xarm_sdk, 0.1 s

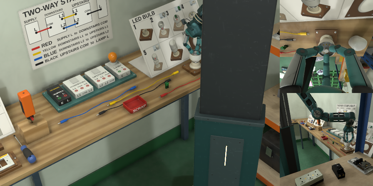R 476 209 108, 0 0 -100, 34 -94 0, 21, tips 0 -19 152, 16 9 152, -16 9 152. Base. Camera -1312 -44 1240, 76 23 -61, 25 -97 -6
arm.set_servo_cartesian([476.4, 208.8, 108.1, 179.9, 0.0, 19.8])
arm.set_gripper_position(118)
arm.move_thumb(0.0, -18.9, 152.3)
arm.move_index(15.7, 9.1, 152.2)
arm.move_middle(-16.2, 9.3, 152.0)
base.move(0.0, 0.0, 0.0)

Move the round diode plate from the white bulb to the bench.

arm.set_servo_cartesian([476.3, 209.1, 104.0, 179.9, 0.1, 20.1])
arm.set_gripper_position(123)
arm.move_thumb(0.0, -19.3, 152.2)
arm.move_index(16.1, 9.6, 152.4)
arm.move_middle(-16.6, 9.8, 152.2)
base.move(-0.1, 0.0, 0.0)
